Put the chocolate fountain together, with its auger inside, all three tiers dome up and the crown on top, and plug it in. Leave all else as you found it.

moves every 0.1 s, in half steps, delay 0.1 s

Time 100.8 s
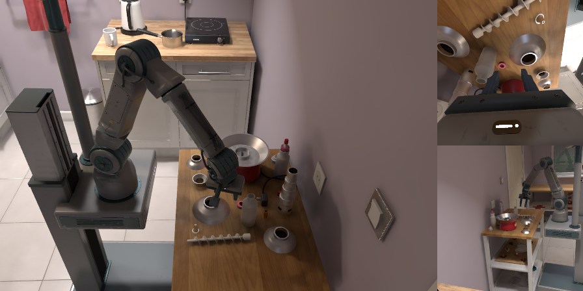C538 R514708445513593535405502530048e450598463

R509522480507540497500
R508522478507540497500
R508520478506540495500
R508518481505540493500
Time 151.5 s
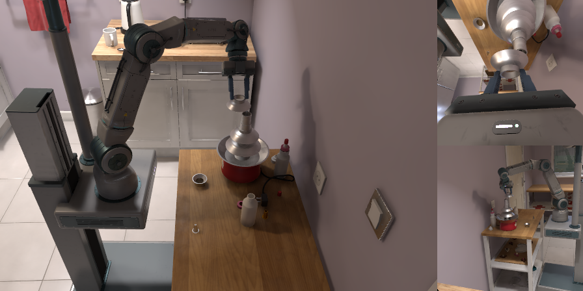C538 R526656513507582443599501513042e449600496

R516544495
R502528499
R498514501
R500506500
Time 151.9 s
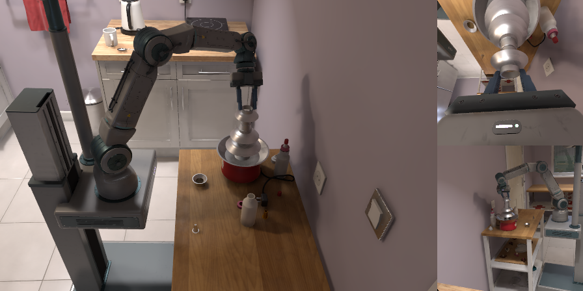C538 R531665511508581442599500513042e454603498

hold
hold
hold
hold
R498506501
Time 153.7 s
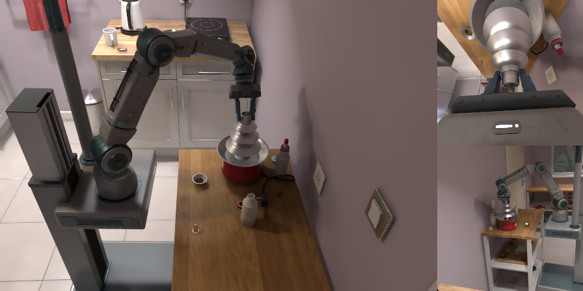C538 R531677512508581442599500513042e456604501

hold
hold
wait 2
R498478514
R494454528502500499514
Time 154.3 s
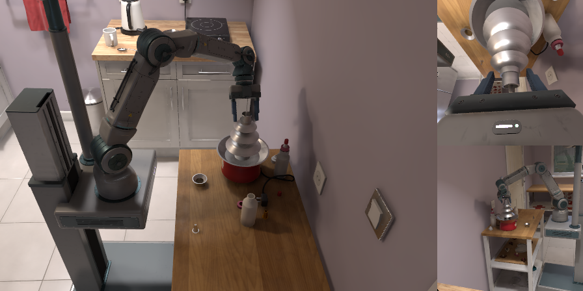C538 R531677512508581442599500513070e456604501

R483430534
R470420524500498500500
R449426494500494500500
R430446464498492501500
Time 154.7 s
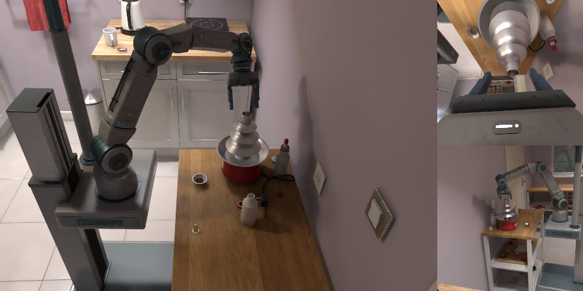C538 R528665517508582443599500514084e453603501

R417468444500492500500
R413488439500494500500
R411508440500492500500
R415524442498492501500
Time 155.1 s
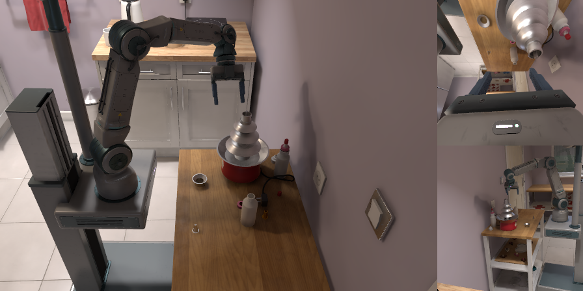C538 R513658508512582443598499519084e437594489

R429550449498492501500
R446576461498492501500
R466596476500492500500
R478602485500492500500
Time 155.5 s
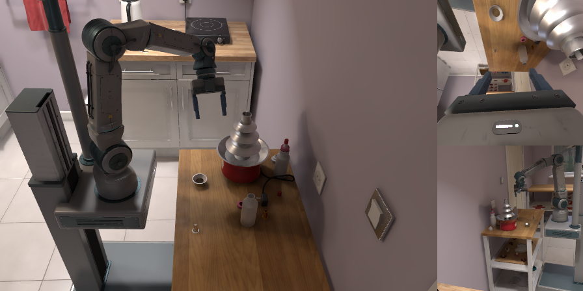C538 R499665498515581443597499524084e424591479

R485608491501492502500
R487608493501492502500
R488608492500492500500
R485608491500492500500
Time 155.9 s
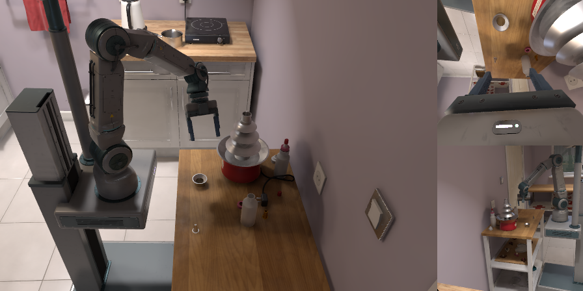C538 R494689495518581444595500531084e427592482

R485608491500492500500
R488606492501492502500
R488602492501494502500
R489596493500494500500
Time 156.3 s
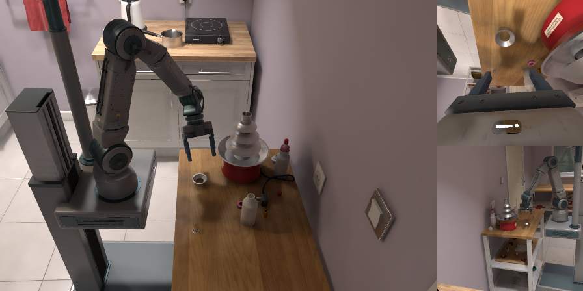C538 R492711493521581445593500536084e437595490

R493574495
R497550500e529522536
R500526500e513512523
R500514500
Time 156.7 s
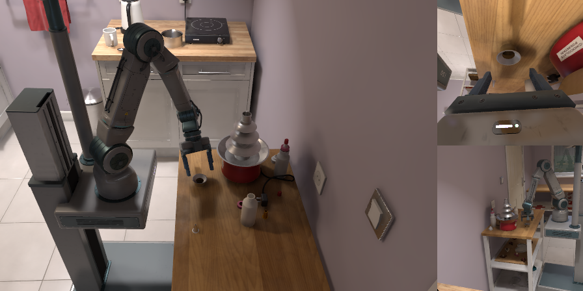C538 R490727492523581445592500538084e447600500

hold
hold
hold
hold
hold
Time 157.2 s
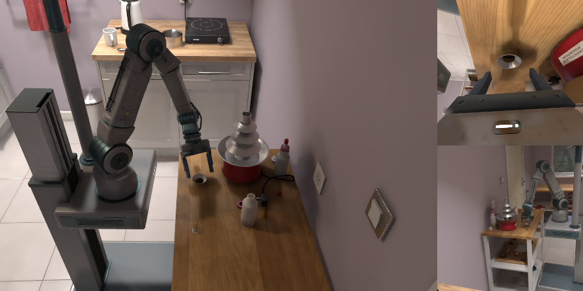C538 R490729492523581445592500538084e448601502

R500520500502500499500
R499540498
R499546498503500500500
R500534500
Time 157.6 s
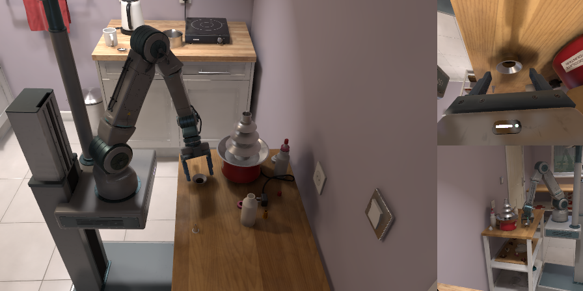C538 R490732492523581446592499538084e451603504

R499518498
hold
hold
R500500500500500500460
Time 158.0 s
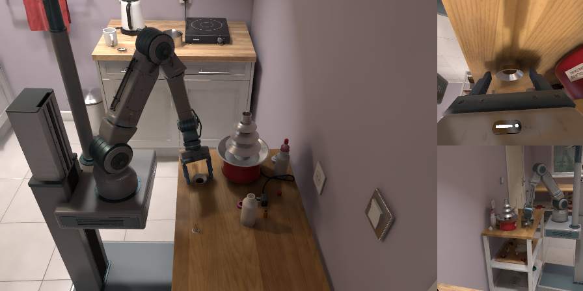C538 R490737492523581447592499538084e454606507

R500500500500500500460
R500500500500500500460
R500500500500500500460
R500500500500500500490
R500500500500500500490
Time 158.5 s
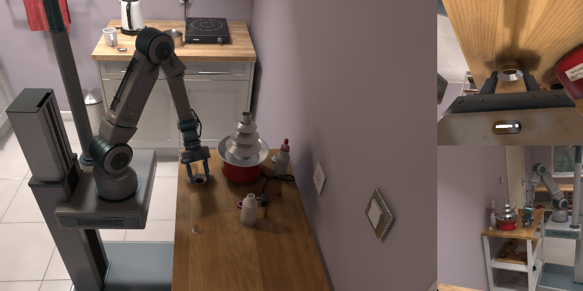C538 R490737492523581447592499538055e454606507

R500500500500500500490
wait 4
R500470500
R504440502
R511410504
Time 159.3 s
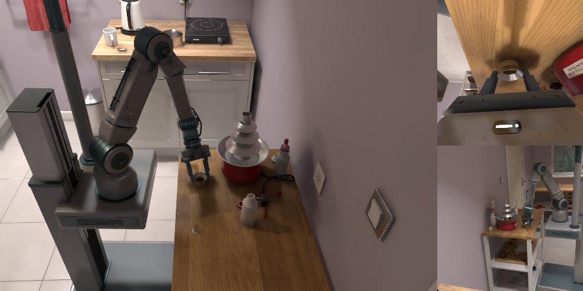C538 R490736492523581447592499538055e453605506

R522396508
R528386513
R531386513
R534386514
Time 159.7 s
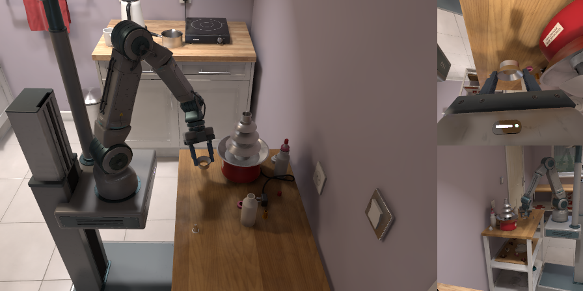C538 R495712494523582447592499538055e440596493

R535388515
R534386514
R534388514
R534386514
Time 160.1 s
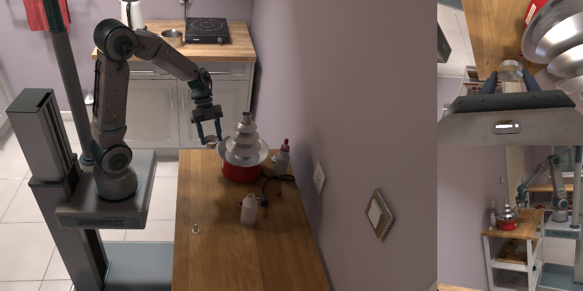C538 R501689497523582447592499538055e431593484

R535388515
R539390517
R547396521
R567420529497498500500
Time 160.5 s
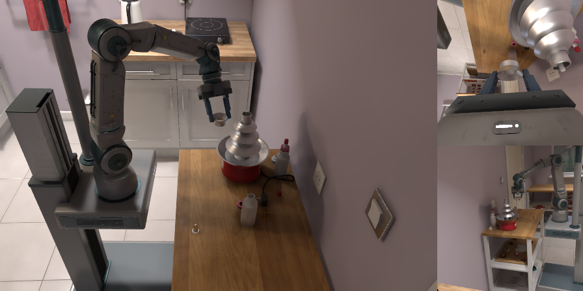C538 R508666501523582447592499538055e428592482

R588448537
R601484543
R594510540
R561530525
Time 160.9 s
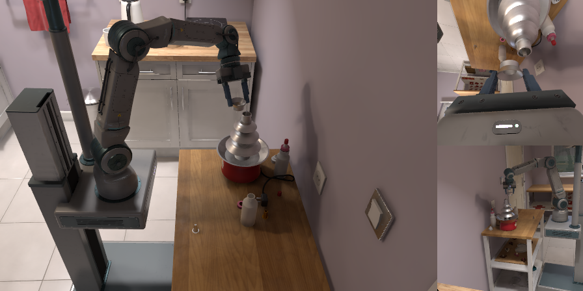C538 R526657508522581446592500539055e439595489

R530538512
R508530504
R501518502
hold
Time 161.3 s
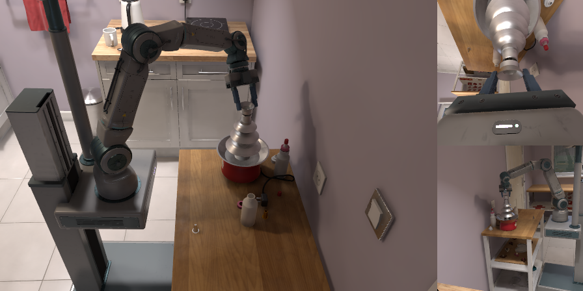C538 R532663511523581446592500539055e447598494

hold
hold
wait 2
R502506499
R504512499
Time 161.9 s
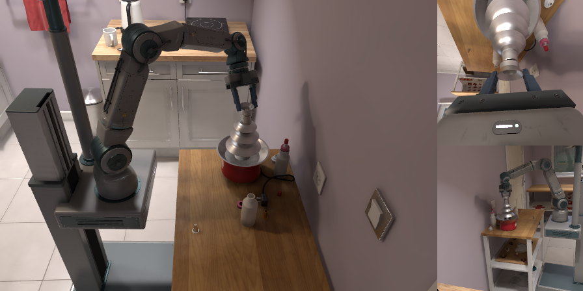C538 R531664511523581446592500539055e447598494

R504514499
R502514499
R500514500
R500516500
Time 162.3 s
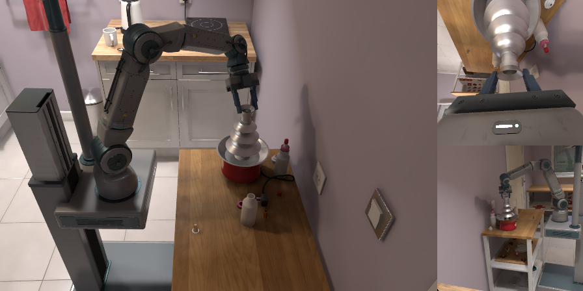C538 R532666511523581446592499539055e448599494

R500514500
hold
hold
R500518497501500502500
R502526496
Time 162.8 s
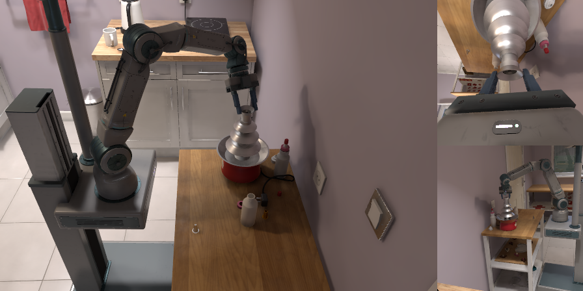C538 R532667511524581446592499539055e448599494

R502532493502500503500
R502534493
R501530494502502503500
R502528496
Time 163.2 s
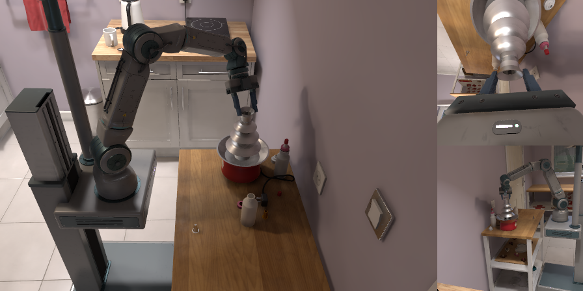C538 R532669511524581447592499540055e448599494

R502514499500502503500
R500502500
R500500500498500501500
hold
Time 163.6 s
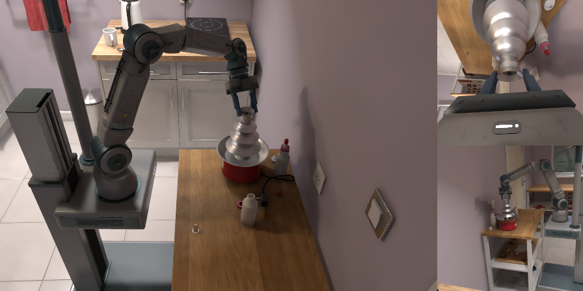C538 R532669511524581447592499539055e448599494

hold
hold
R499500498498500501529
hold
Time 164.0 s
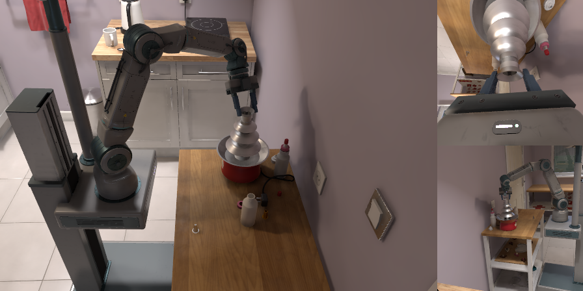C538 R532669511524581447592499539055e448599494

hold
hold
hold
hold
R496476511501500502500
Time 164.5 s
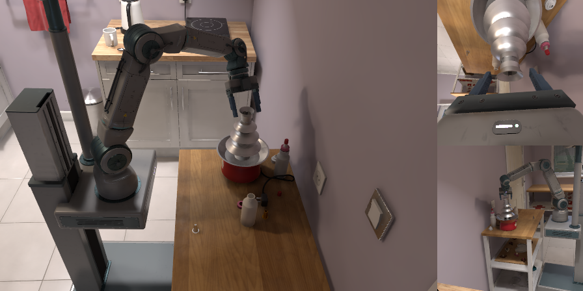C538 R532669511523581447592499539084e448599494

R495454519504496502478
R502440503509488505500
R516446475515478509500
R527464453520472512500
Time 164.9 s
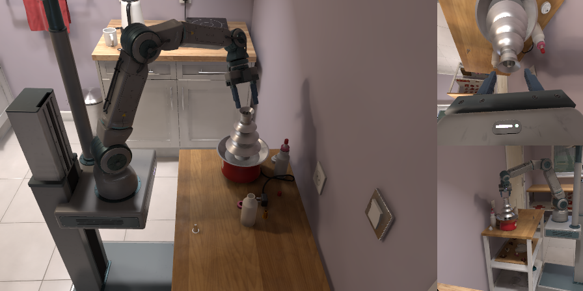C538 R532660512524584451590500544062e446598493

R528490449521470514500
R525522454520470515500
R522546457518472516500
R518562462517472518500
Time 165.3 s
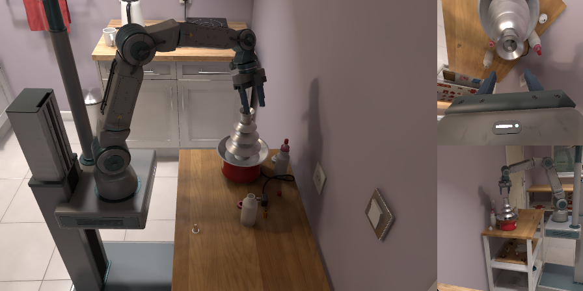C538 R537660502523592469578501562062e444596485

R518570465517470518500
R515574465517470518500e527508489
R514574463518470519500
R517574463516470520500
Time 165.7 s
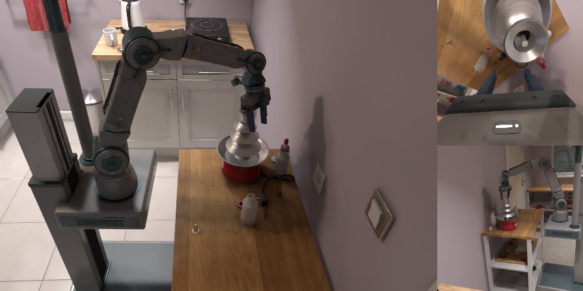C538 R541674495516597484564502577062e448597482

R517574463513472520500
R516574462513472520500
R514572463512470521500
R513572462510470522500
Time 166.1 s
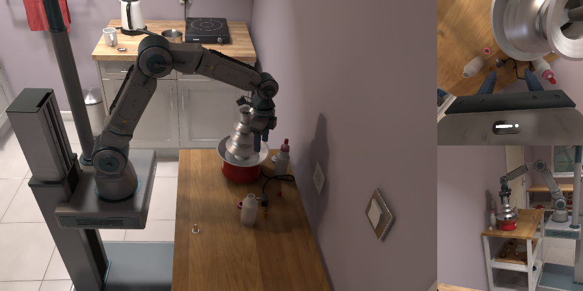C538 R544689487504600496546502589062e459601478

R514572463510470522500
R513570462509470524500
R513570459509470524500
R513572459506472523500
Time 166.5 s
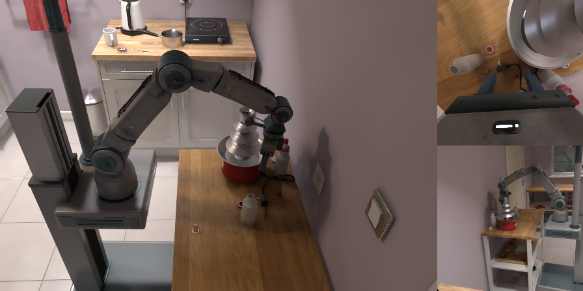C538 R547702481490599501529502596062e472610473

R514572460506472523500e568566463
R513568462505472522500e565572450
R511564463506474521500e556574442
R507554474504482515500e540558458
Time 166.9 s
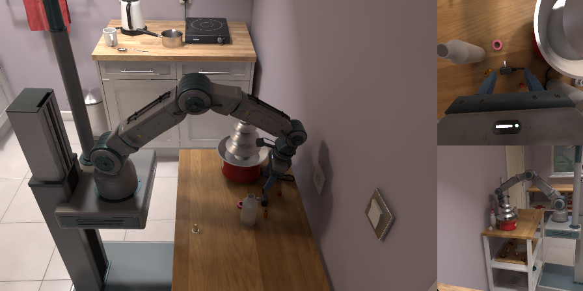C538 R550718472471596501506501600062e486623465

R506542488501492507500e525538477
R502526499500496503500e512520490
R500514497
hold
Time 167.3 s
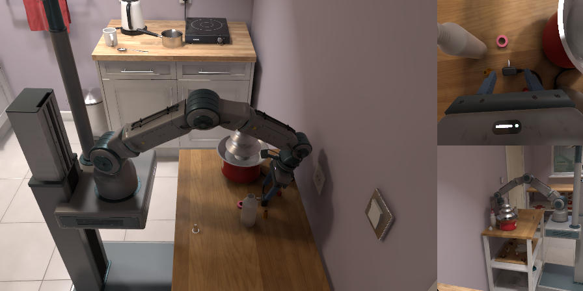C538 R551726469465594500499499600062e493632459

R500500500
hold
hold
hold
R500514500e504510489
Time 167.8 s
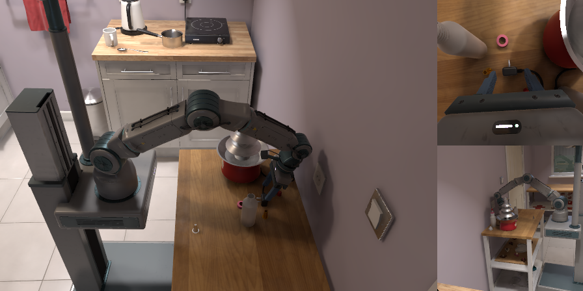C538 R551726469466594500499499600062e493633459

R500528500500502503500e511522478
R499534498e514526479
R499528498e512522483
R498524501501500502500e507518487
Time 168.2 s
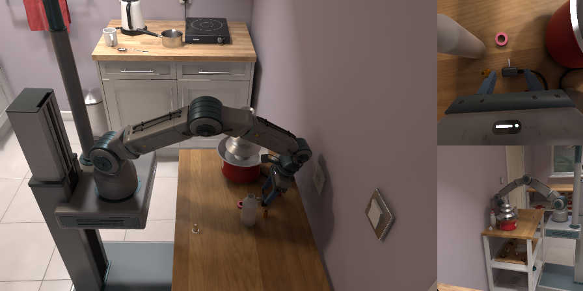C538 R551731469464593500500500600062e495636456

R500520500e506516488
Re504510492
R500504500
hold
